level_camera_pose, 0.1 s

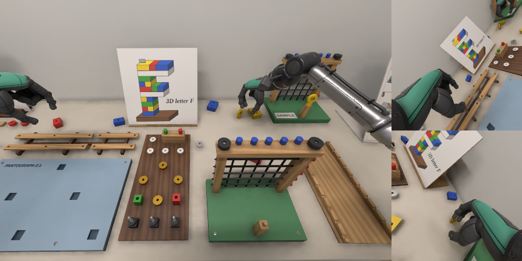R 192 375 474, 1 100 0, -54 0 84, 30, tips 15 24 125, 24 69 126, 7 69 125, -10 40 66, -22 39 59. L -398 276 329, 6 99 13, -43 15 -89, 23, tips 16 -20 124, 15 -73 126, 6 -43 74, -10 -40 66, -21 -39 60. Base. Head 0 35. Camera 1238, 0 72 69, 100 0 0
R548594368501600500446500584030t500500500i500500500m500500500r500500500l500500500 L400569332506599513457515411023t500500500i500500500m500500500r500500500l500500500 B500500500 E500500

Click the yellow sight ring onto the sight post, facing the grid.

R547595373501600500446500584025t500506499i499498499m500498499 L401569332506599513457514411023
